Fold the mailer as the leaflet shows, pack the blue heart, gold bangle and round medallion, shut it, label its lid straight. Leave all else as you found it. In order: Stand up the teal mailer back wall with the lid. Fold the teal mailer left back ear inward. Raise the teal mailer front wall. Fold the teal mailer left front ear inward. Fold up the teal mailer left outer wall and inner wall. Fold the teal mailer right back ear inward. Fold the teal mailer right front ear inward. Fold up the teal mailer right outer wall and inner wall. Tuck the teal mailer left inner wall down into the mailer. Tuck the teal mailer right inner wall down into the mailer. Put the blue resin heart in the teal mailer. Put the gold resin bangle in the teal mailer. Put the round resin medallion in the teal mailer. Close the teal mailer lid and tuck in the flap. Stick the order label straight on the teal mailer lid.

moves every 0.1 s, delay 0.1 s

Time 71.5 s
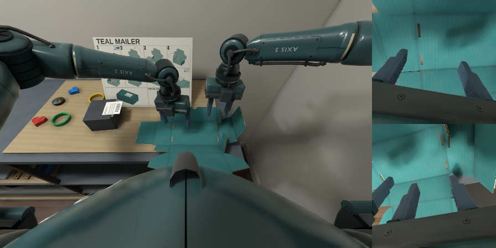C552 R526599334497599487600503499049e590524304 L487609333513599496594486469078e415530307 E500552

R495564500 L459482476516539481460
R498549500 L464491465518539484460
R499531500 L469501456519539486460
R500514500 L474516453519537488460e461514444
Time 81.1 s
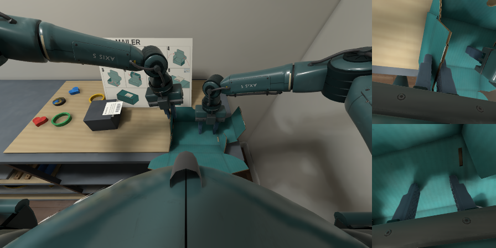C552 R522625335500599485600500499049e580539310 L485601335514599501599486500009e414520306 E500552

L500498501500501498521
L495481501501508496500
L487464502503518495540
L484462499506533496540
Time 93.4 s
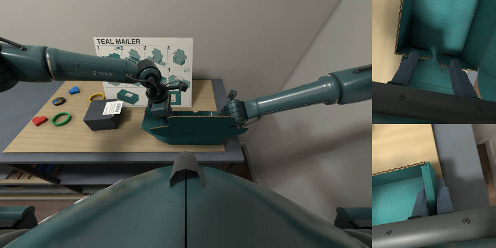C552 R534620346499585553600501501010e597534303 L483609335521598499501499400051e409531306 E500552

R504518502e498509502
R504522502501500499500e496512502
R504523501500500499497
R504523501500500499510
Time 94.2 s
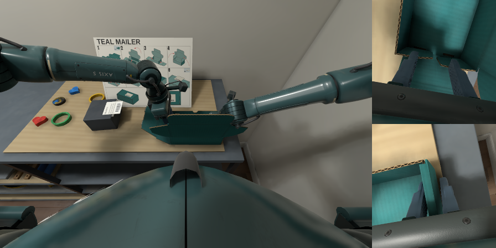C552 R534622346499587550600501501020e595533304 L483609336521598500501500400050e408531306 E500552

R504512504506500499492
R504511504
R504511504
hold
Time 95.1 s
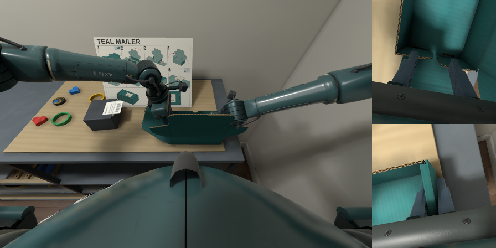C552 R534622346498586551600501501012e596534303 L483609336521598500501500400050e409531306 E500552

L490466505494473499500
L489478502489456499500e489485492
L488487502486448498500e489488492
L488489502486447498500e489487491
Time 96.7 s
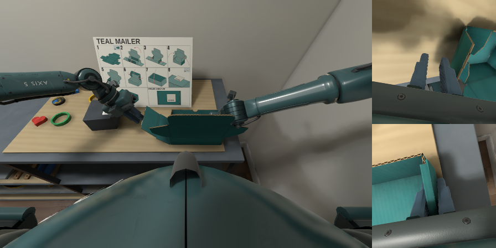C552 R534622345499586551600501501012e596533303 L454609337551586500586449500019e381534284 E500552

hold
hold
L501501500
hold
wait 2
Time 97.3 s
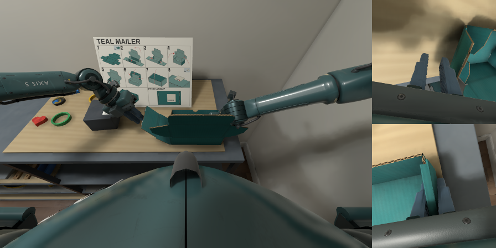C552 R534622346499586551600501501012e596533303 L454609336550586500586450500019e382534284 E500552

R504505503 L489472501500500503500
R504499503 L486446501500500507500
R504498503 L517449500500500512500
L553471499500503515540e541465538
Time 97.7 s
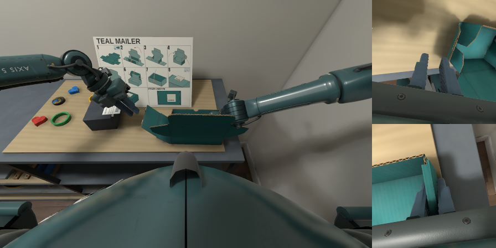C552 R534621345500586552600500500012e596533302 L451595336544590500590456500019e380529281 E500552

L562490500505516514540e550475544
L550500499510531511540e543489534
R501503502502500500497 L531507497512542506540e529501522
R501503502502500500494 L517509498512547503540e517506513
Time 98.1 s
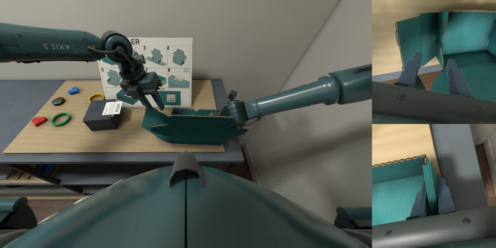C552 R534621345500585553600500500012e596534302 L473591336526596499591475468045e397519296 E500552

L511511498512549502540e509509508
L511511498512549502535e508509507
R501503502501499500503 L511510498512549502500e509508507
L510511499512547501500e508508506
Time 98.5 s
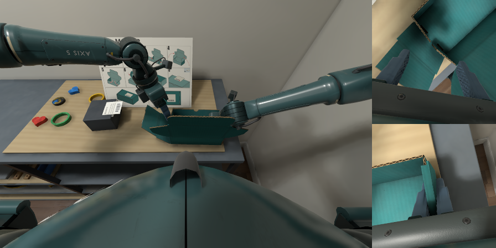C552 R534620345501585553600500499009e596534302 L479595335522597498546488412081e403522301 E500552

L510522499509537501500
L509532499506525501500
L506533499503513501500
L503526500
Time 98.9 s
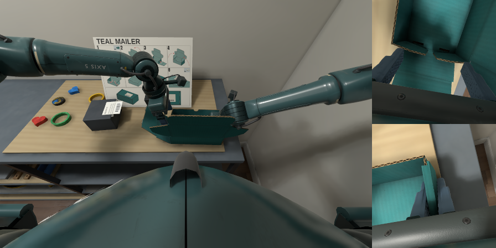C552 R534620345500585553600500500012e596533302 L483607334520598500498500400094e407529304 E500552

L501515501
L500508500500499500491
L500509500
L500509502501499500487
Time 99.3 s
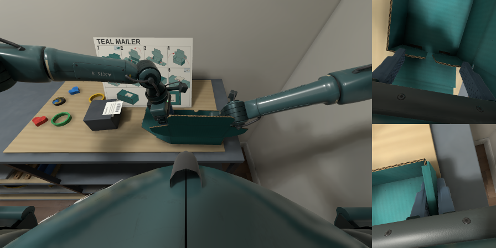C552 R534621346500585553600500500012e596534303 L483609334521598499498499400086e408530305 E500552

L500509502
L499509501501500500500
hold
L499509501501499501500
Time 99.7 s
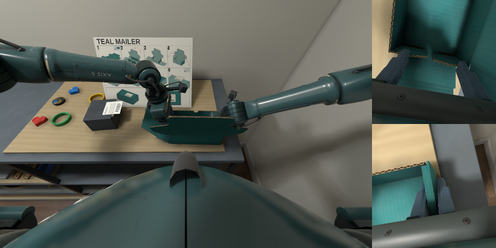C552 R534621346500584554600500500012e596534303 L483609334521598498497499400077e408531305 E500552

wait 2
R502502501501500500496
R503502502501501500500
hold
R503503502 L499509502501499501503
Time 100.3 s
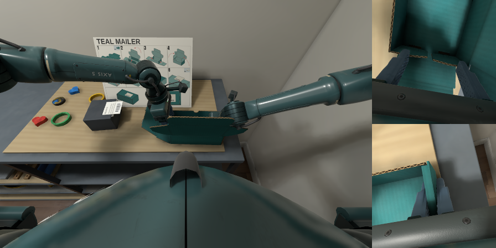C552 R534621346500584554600500499010e596534303 L483609334521598498498499400077e408531305 E500552

R503507502
R503512502501500500497
R503517502
R503521502
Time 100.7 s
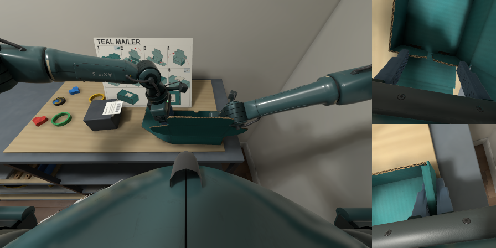C552 R535621346501584554600500499009e596534303 L483609334521598499498499400079e408531306 E500552

R503523502e497510502
R503523502500500500503e496512502
R503523502e498514501
Re499513501
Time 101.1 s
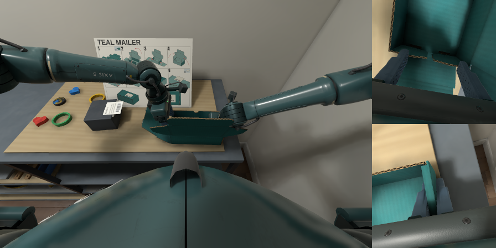C552 R535622347501584554600500498012e596535304 L483610335521598499498499400080e408531306 E500552

R503518504
R503514505
R503512505
R503509505
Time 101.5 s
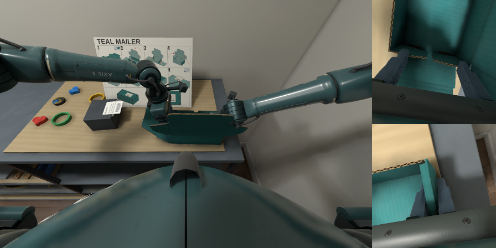C552 R534622346500587550600501498012e595534304 L483609334521598498498499400080e408531306 E500552

hold
R503510505
hold
hold
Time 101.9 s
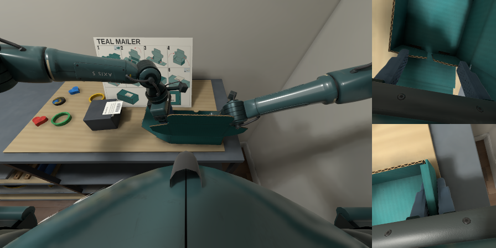C552 R534622346500586551600501498012e596534303 L483609334521598498498499400080e408531306 E500552

L497490505501498500500
L494472508500494500460
L492467508496479499460e491480493
L490477505491463499460
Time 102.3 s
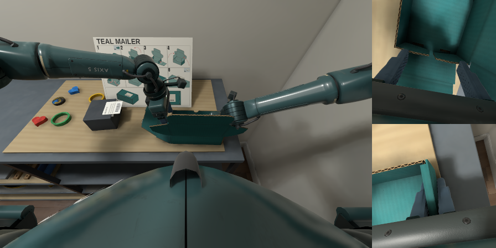C552 R534622345500586551600501498012e596534303 L482603335521598499502499400076e407528304 E500552

L489486504488455499460
L489489504488453498462
L490490504488453498500
L490490504488453498500e493488493
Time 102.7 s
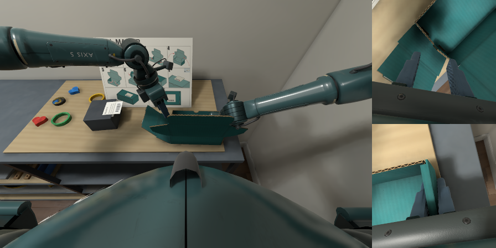C552 R535622345500586551600501498012e596534303 L477595337524597498565482426035e401523301 E500552

L488491504488453498500
L482492504488456497500
L463497504490467493500
L445504504493479489500
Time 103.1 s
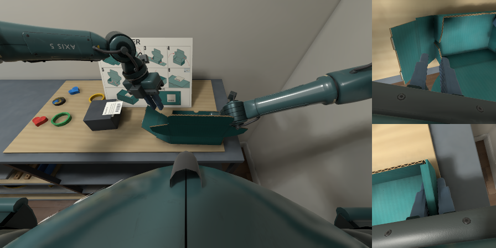C552 R534622345500586551600501498012e596534303 L472591338528596499593472478020e397520297 E500552

L446516503496490487500
L462529502498497488500
L489540502499500491500
L510544502500501493500e505519508
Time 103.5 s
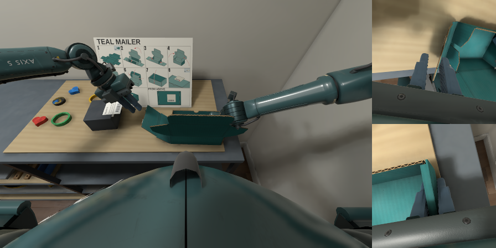C552 R535622345500586551600501498012e596534303 L451599338546589499589454499020e381532283 E500552

L514530502e506511508
hold
L501501501
hold
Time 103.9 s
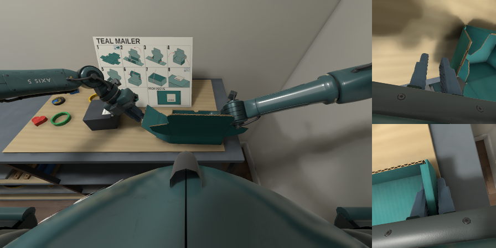C552 R534621345500586551600501498012e596533303 L455608338550586499586450498020e382534286 E500552

L504501501499500499514
L520501502499500492500
L537501502499500484532
L544501501499500480500
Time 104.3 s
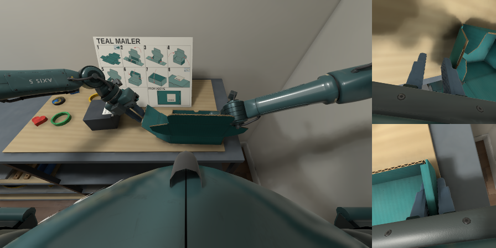C552 R535621346500586551600501498012e596534303 L458608338554584499584446498030e383535287 E500552

L547508500499500480527
L544508500499501486500
L542507499499501495508
L546508499500500508500
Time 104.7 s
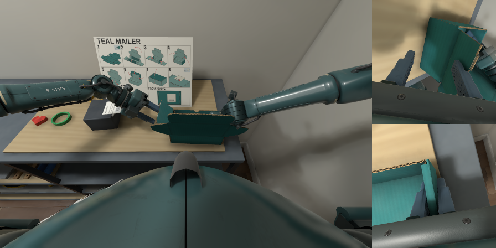C552 R535621346501586551600500498012e597534303 L474606339575566498566425498066e386545288 E500552

L532503502503499519494e533462531
L520503504505499526500
L510508506508498529493
L503511508510497530500
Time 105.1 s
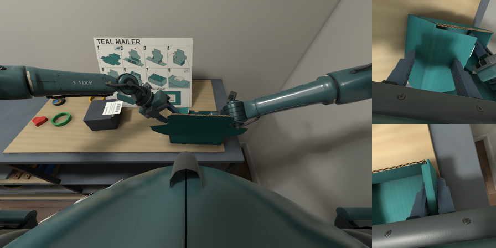C552 R535622346501586551600500498012e596534303 L488609338560580500580441496059e399534300 E500552

L500511509511496529492e552466517
L499512510512495528500e544485513
L499512511514495525490e538503512
L497514511517495519500e524513509
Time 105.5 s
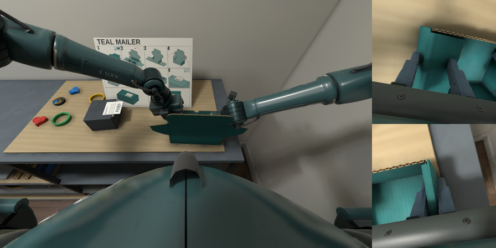C552 R535622346501586551600501498013e596534303 L488613341521596516598480494045e419519308 E500552

L499514512520496510490e513515506
L497516511521498503500e504518504
L499515510520500499500e495526503
L499513506512500499500e494523502
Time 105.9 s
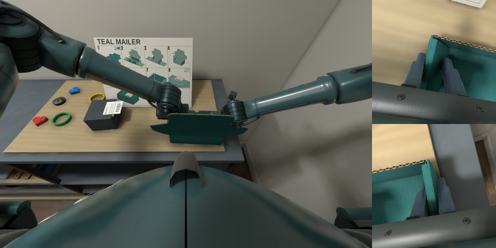C552 R535622346501586551600501498013e596534303 L486617344501590543600501497029e427523311 E500552

L498507503505499500486
L496504502
L496504502500500500490
L495504502499499501490
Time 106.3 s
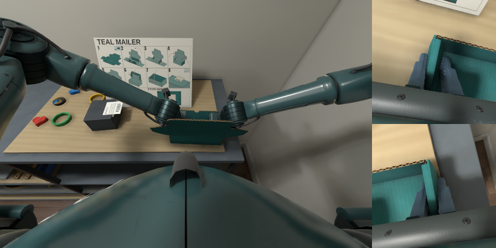C552 R535622346501586551600501498013e596534303 L486619345503585553600499497021e424529311 E500552

L495504502499499502490
L496504501499499502491
L496505501
L497510501
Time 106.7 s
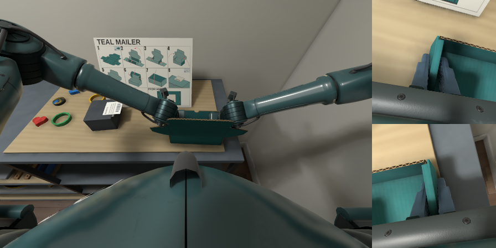C552 R535622346501586551600501498013e596534303 L485619345504584553600498497015e423529311 E500552

L497515501
L497521501
L497527501498499502490
L497527501
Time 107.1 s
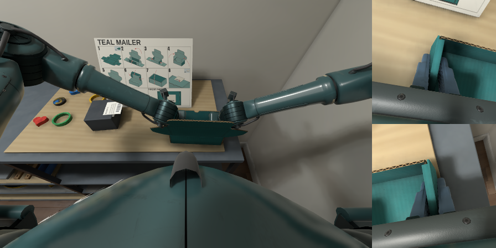C552 R535622346501586551600500498013e596534304 L485620346503584555600498497015e423530311 E500552

L500526501496499501500
hold
L500524501496499500503
L500523501
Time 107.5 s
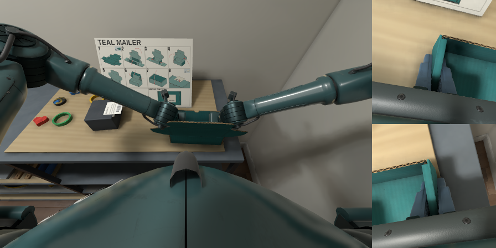C552 R535622347501586551600500498013e596534304 L484621346502583555600500496009e424531312 E500552

L500520501
L500512503
L500508504
hold
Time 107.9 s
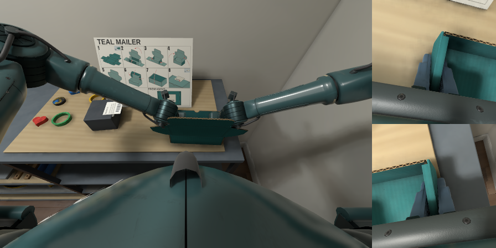C552 R535622346501586551600500498013e596534303 L484622345503587550600499496012e423531311 E500552

hold
hold
R504492505498501499513 L499489506497499501514e501488499
R505471506491502499500 L498470508490500501500e496475496
